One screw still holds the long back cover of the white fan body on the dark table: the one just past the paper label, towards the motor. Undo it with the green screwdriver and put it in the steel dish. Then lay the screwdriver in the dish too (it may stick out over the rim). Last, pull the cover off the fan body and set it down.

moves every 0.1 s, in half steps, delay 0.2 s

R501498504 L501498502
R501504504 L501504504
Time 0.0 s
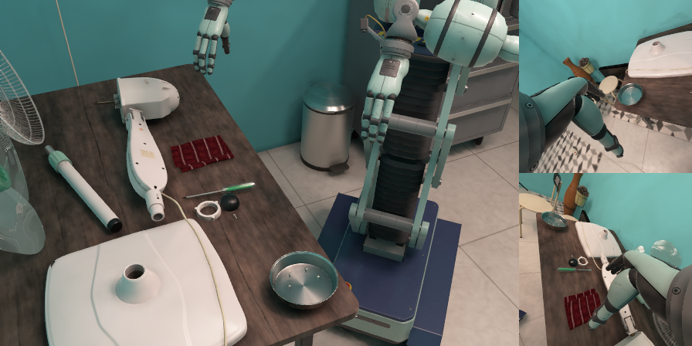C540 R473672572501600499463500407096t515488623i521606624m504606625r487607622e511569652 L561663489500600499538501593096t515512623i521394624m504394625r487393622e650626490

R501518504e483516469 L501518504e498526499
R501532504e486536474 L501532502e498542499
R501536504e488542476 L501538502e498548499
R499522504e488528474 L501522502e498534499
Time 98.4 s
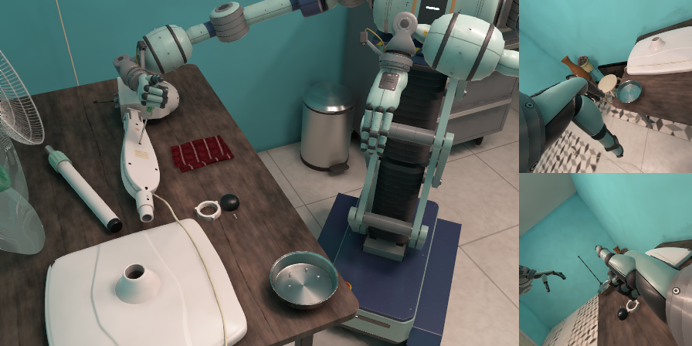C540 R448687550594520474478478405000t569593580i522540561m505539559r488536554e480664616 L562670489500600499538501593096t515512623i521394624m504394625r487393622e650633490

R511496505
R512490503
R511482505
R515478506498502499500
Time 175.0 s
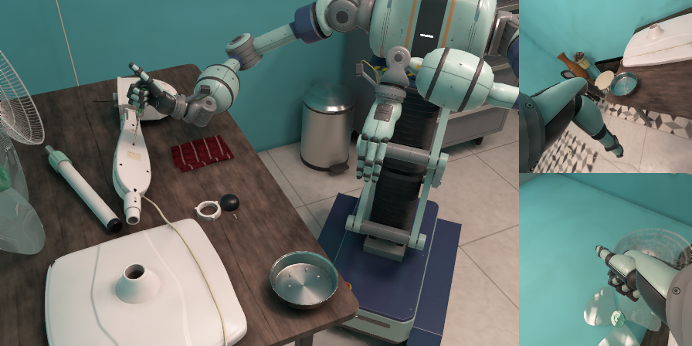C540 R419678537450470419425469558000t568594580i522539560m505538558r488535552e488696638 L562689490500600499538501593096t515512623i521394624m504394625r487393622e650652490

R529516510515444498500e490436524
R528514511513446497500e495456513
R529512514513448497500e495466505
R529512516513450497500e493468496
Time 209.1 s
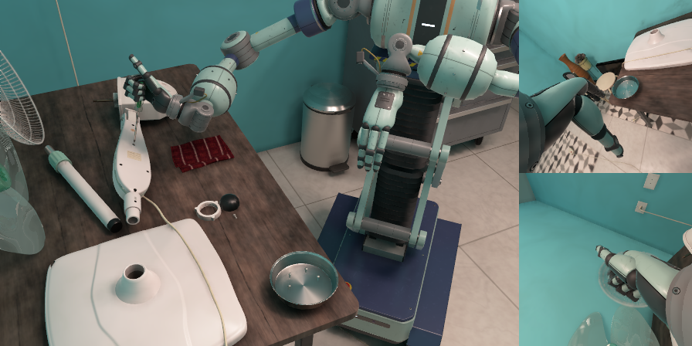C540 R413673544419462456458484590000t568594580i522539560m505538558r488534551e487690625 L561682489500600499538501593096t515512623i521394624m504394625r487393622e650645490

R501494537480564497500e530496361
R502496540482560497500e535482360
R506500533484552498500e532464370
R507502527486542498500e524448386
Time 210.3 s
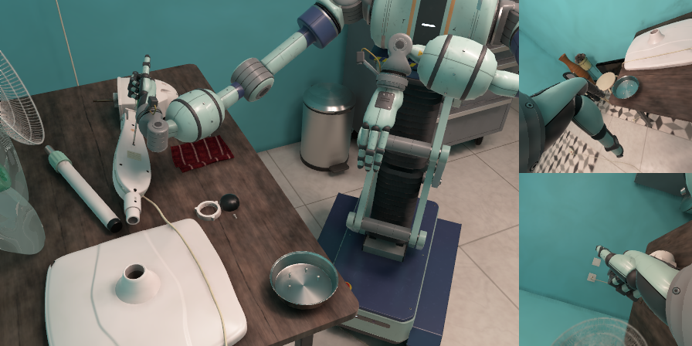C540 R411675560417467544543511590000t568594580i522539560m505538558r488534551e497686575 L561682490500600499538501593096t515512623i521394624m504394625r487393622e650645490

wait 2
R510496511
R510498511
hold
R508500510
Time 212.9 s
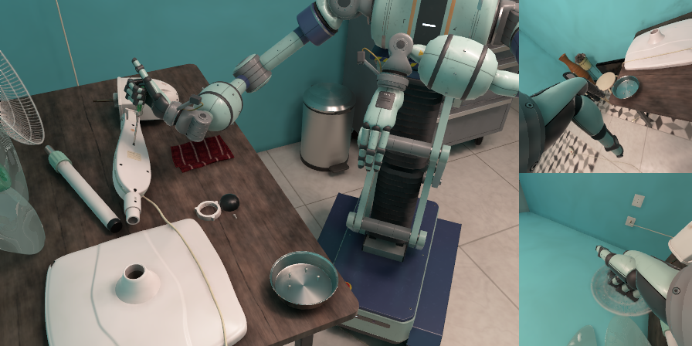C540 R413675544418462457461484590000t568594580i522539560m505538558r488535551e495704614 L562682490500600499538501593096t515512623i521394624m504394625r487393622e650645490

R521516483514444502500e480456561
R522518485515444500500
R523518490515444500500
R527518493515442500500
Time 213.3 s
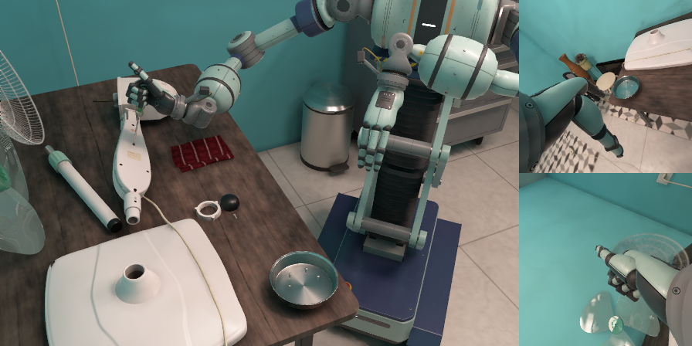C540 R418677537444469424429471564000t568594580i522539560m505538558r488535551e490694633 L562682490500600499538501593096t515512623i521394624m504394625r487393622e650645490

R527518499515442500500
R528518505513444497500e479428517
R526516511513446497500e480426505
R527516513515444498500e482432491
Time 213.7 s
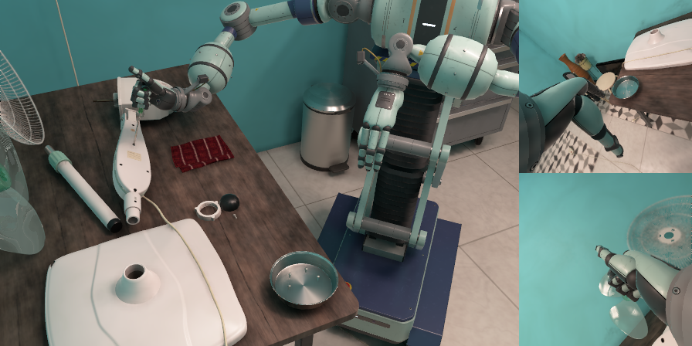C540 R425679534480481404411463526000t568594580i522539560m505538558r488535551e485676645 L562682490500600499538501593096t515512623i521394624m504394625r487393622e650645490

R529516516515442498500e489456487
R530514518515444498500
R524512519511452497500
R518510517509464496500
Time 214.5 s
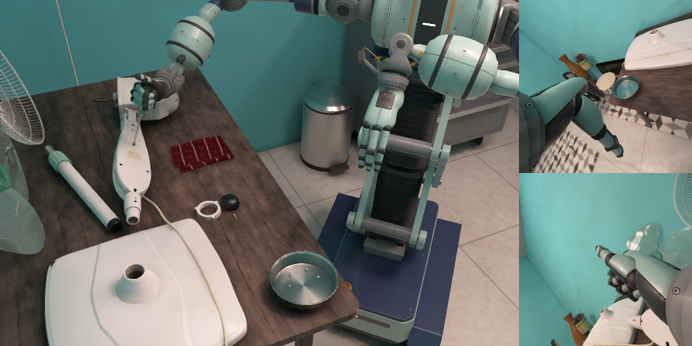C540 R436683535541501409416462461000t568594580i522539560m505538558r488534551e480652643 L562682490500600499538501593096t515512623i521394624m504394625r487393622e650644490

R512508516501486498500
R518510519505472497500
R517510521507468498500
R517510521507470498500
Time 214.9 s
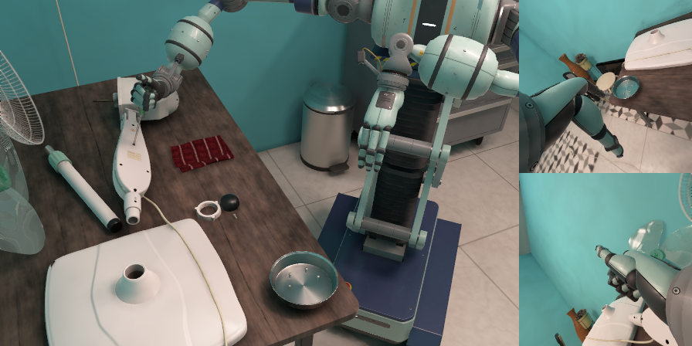C540 R437683535547503412419463455000t568594580i522539560m505538558r488534551e480653643 L562682490500600499538501593096t515512623i521394624m504394625r487393622e650644490

R514510516505480497500
hold
hold
hold
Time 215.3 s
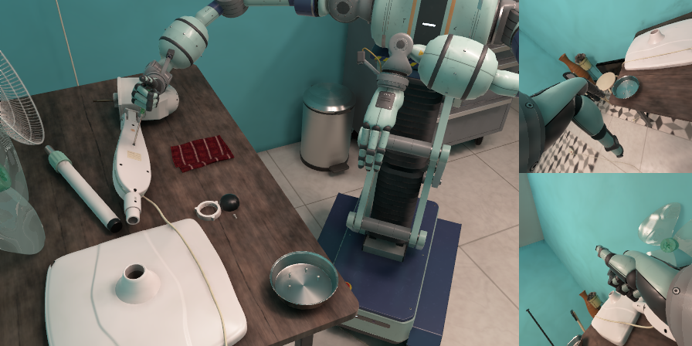C540 R440684537561508421428465440000t568594580i522539560m505538558r488534551e480657643 L562682490500600499538501593096t515512623i521394624m504394625r487393622e650644490

R509506515501486496500
R513508520505472497500
R515510521509468498500
R516510519509470498500
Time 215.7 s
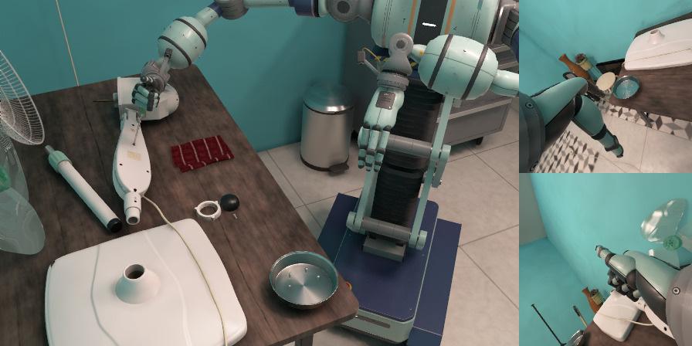C540 R441685538566510425432466435000t568594580i522539560m505538558r488534551e480658643 L562682490500600499538501593096t515512623i521394624m504394625r487393622e650644490

R510510515505480497500
hold
hold
R509508515503484497500
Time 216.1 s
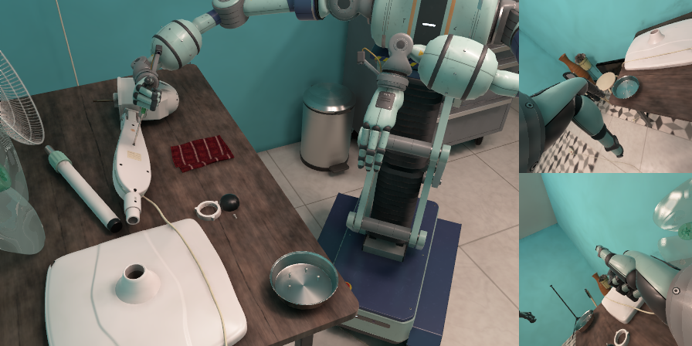C540 R443686541577514438444470423000t568594580i522539560m505538558r488534551e480664639 L562682490500600499538501593096t515512623i521394624m504394625r487393622e650644490

R511510520507472498500
R513512520511466499500
R517512521510468501500
R514510516506478500500
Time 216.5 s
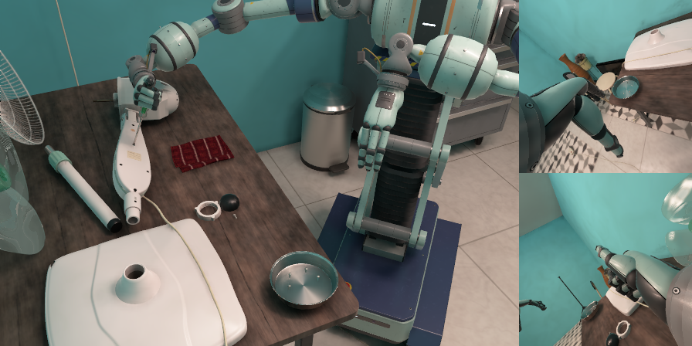C540 R444686543584517449454472416000t568594580i522539560m505538558r488534551e480667635 L562682490500600499538501593096t515512623i521394624m504394625r487393622e650644490

hold
hold
R505506505
R505506505501496496500
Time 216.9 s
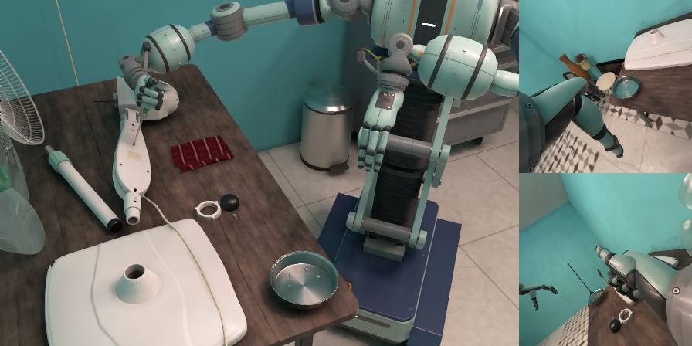C540 R446687545589521460466475409000t568594580i522539560m505538558r488534551e479669629 L562682490500600499538501593096t515512623i521394624m504394625r487393622e650644490

R513512514504486501500
R522518520507474506500
R523520525511468507500
R523518523513468507500
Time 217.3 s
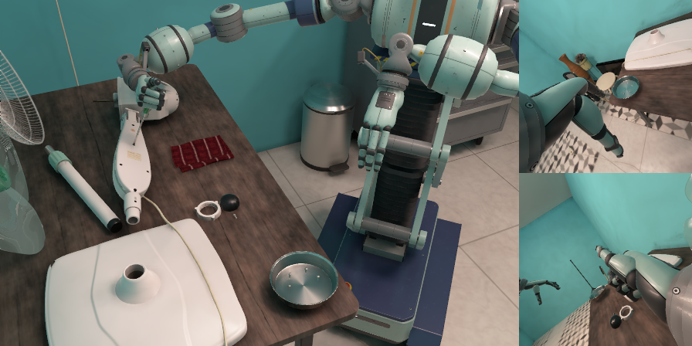C540 R447688547591524467472476407000t568594580i522539560m505538558r488534551e479670627 L562682490500600499538501593096t515512623i521394624m504394625r487393622e650644490

R518514517508478502500
hold
hold
R504496507
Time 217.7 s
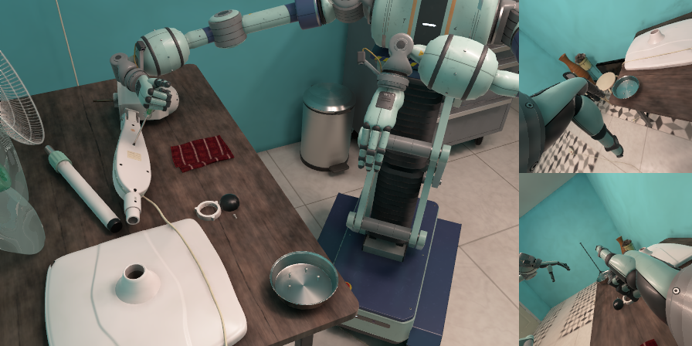C540 R450691550594532485490481402000t568594580i522539561m505538558r488534551e478670617 L562682489500600499538501593096t515512623i521394624m504394625r487393622e650644490

R502488507
R505484503499500496500
R510478501497506495500
R498472491490528491500e501498544
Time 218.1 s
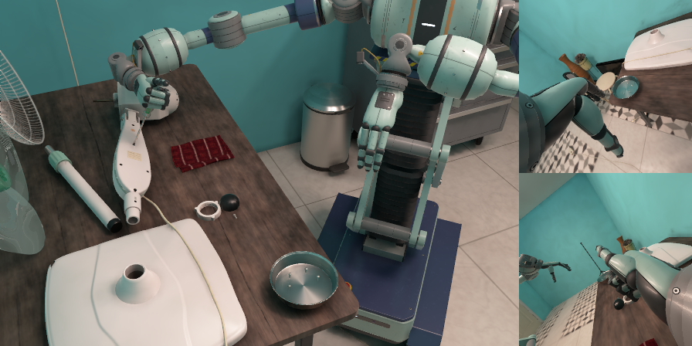C540 R449689551594530485490481402000t568594580i522539560m505538558r488534551e478669615 L561682489500600499538501593096t515512623i521394624m504394625r487393622e650644490

R483470479484550483500e502488571
R477476477481558485500
R482486481480556491500
R486490482481554495500
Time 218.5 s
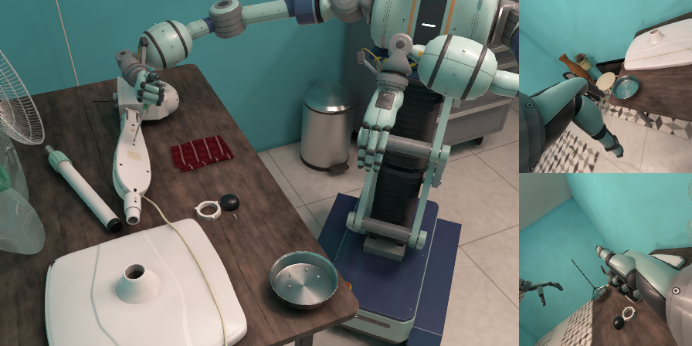C540 R446684546590520461466475409000t568594580i522539560m505538558r488534551e478666628 L561682490500600499538501593096t515512623i521394624m504394625r487393622e650645490

R488492482483554495500
R489490487485552496500
R488490491485548496500
R486490492485548496500
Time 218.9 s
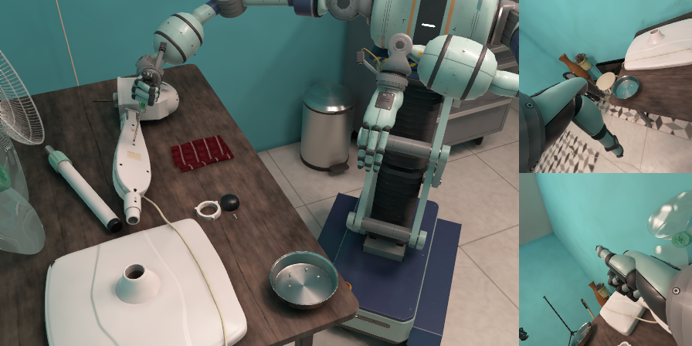C540 R441681539567508427432467434000t568594580i522539560m505538558r488534551e480656642 L561682489500600499538501593096t515512623i521394624m504394625r487393622e650645490

R482490489484548498500
R482492491484550498500
R478490496484552498500
R475490500482554497500
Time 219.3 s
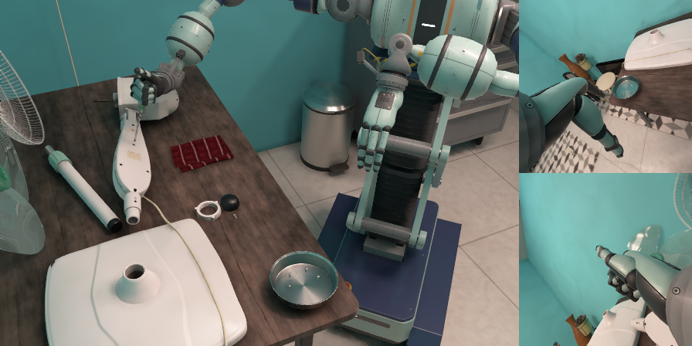C540 R436679535537497407413463467000t568594580i522539560m505538558r488534551e480649644 L561682489500600499538501593096t515512623i521394624m504394625r487393622e650645490

R475488500482554497500
R472488503480562497500e501586482
R464486511474578497500e506622469
R457490522472592495500
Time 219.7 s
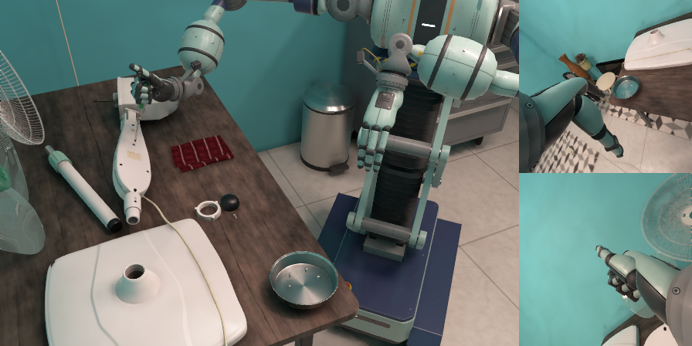C540 R428676534497484401407463509000t568594580i522539560m505538558r488534551e480652644 L561682490500600499538501593096t515512623i521394624m504394625r487393622e650645490

R457484528468600496500
R459486539466604495500
R469492546467604493500
R480494546469600494500e538574322
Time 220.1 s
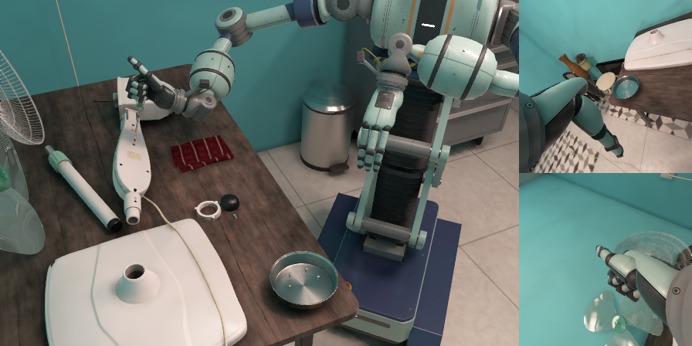C540 R416673540436466431436475573000t568594580i522539560m505537558r488534551e482677635 L561682490500600499538501593096t515512623i521394624m504394625r487393622e650645490

R491494541472584497500
R501492537478570498500e535510352
R502494540480562499500e540498355
R503498536482556497500e539478359
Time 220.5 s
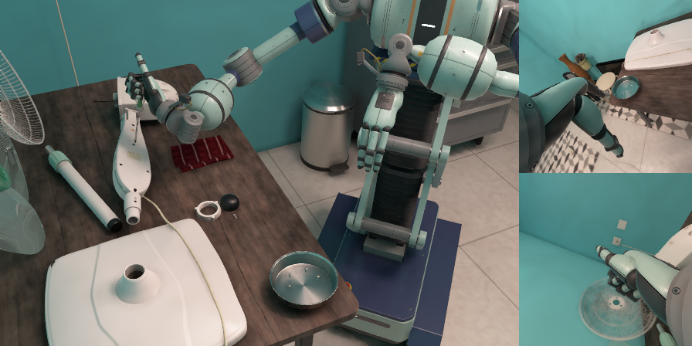C540 R411673551408462495496497600000t568594580i522539560m505537558r488534551e489694606 L561682489500600499538501593096t515512623i521394624m504394625r487393622e650645490

R507502529486546496500e528458377
R510504525488538497500e515440394
R511502521490528499500
R509502515
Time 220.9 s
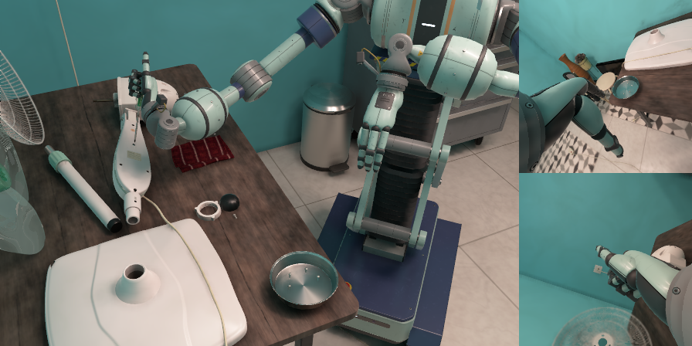C540 R411673559413466535535508593000t568594580i522539560m505537558r488534551e495692583 L561682489500600499538501593096t515512623i521394624m504394625r487393622e650644490

R505502512498504499500
R505502512
R506498510
hold
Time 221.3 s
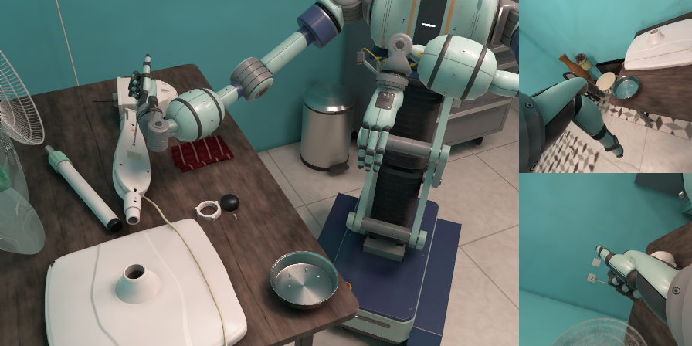C540 R411675560417467544543511589000t568594580i522539560m505537558r488534551e496686575 L561682490500600499538501593096t515512623i521394624m504394625r487393622e650645490

hold
hold
R510498511
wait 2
R510498511
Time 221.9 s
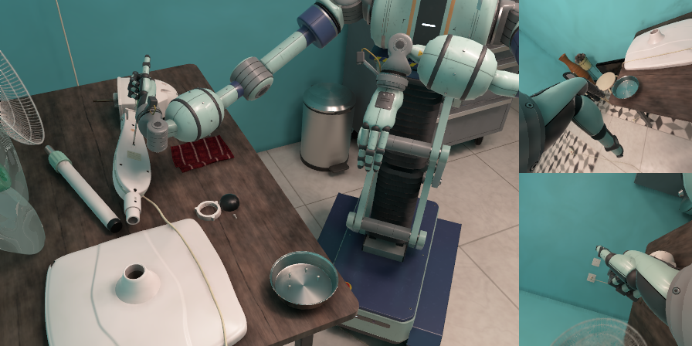C540 R411675560417467544543511589000t568594580i522539560m505537558r488534551e496685575 L561682490500600499538501593096t515512623i521394624m504394625r487393622e650644490

R508500510
R508502510
hold
hold
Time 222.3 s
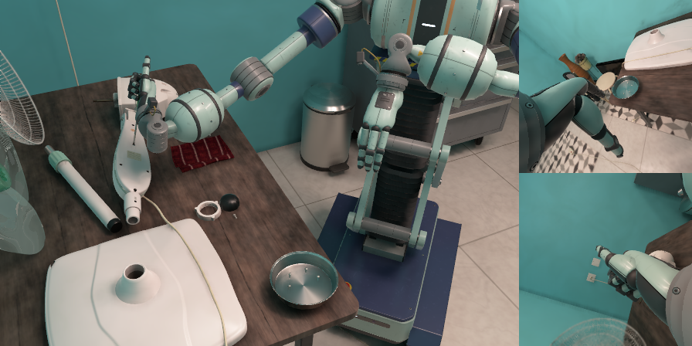C540 R411676560417467544543511589000t568594580i522539560m505537558r488534551e496685575 L561682490500600499538501593096t515512623i521394624m504394625r487393622e650645490

hold
R508500510
R506502510502498501500
R507504506502494501500
R507506504501488502500
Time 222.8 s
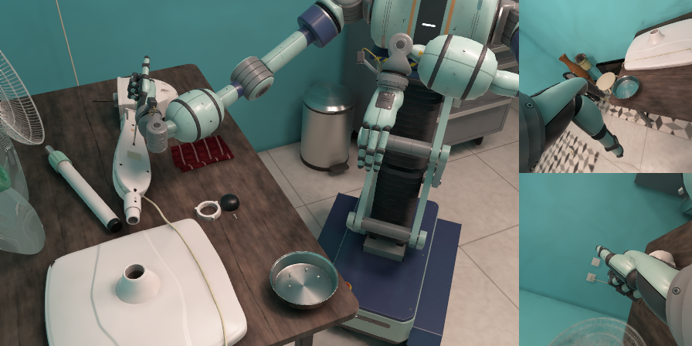C540 R410676560416468544543510590000t568594580i522539560m505538558r488534551e496684574 L562682490500600499538501593096t515512623i521394624m504394625r487393622e650645490

R504506499505482503500
R502506492509474504500
R502506484512464503500
R502506478514454504500
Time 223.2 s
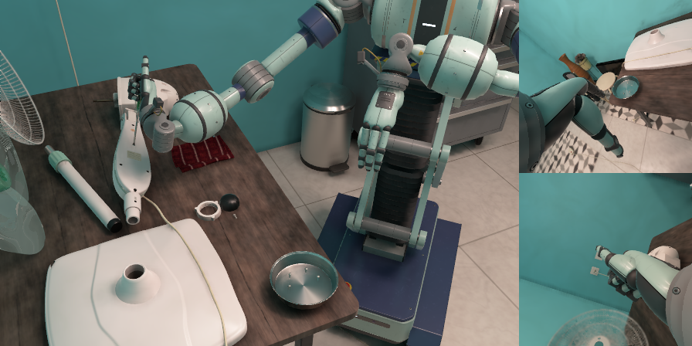C540 R410676558412466533533508594000t568594580i522539560m505538558r488534551e496690579 L562682490500600499538501593096t515512623i521394624m504394625r487393622e650645490

R505506474515448506500
R507508473517446505500e497528565
R510510471517444505500e494516571
R510510471517444505500e492508570
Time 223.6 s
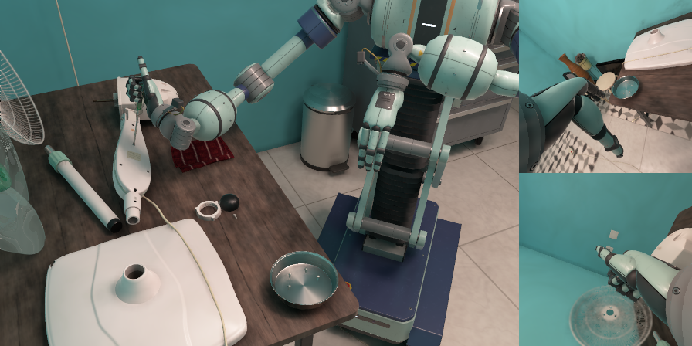C540 R410675552408462498499498600000t568594580i522539560m505538558r488534551e497701594 L562682490500600499538501593096t515512623i521394624m504394625r487393622e650645490

R513512473515444504500e490500570
R515514475516444502500
R518514478516444502500
R520516480516442502500
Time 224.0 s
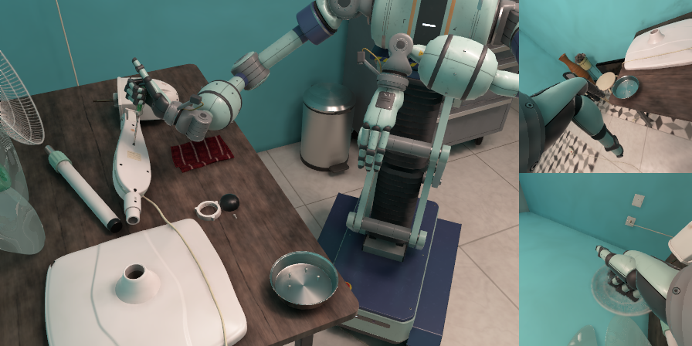C540 R413675544418462457460484590000t568594580i522539560m505538558r488534551e494702614 L562682490500600499538501593096t515512623i521394624m504394625r487393622e650645490

R521516483515442500500
R524518486515444500500e479446555
R525518490515444500500
R524518494515444500500
